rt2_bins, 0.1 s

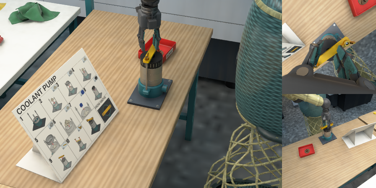R 559 -73 234, 0 -1 -100, -83 -55 0, 44. Camera 122 1357 1131, 25 -75 -61, -95 -31 0

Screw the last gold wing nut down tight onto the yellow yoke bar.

0 134 122 128 128 128 135 155
